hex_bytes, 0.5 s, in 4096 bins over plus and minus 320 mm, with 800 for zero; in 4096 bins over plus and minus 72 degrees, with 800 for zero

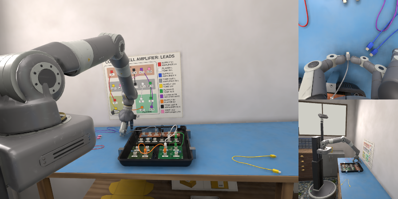R -206 424 1023, -26 97 -2, 9 4 100, 12, tips 0 -19 158, 30 124 157, 0 16 160, -30 125 157. Base. Camera 437, -2 19 98, 100 8 0

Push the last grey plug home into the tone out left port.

80E801805800800800F9680081F8008008008008007E5805800800800800800800
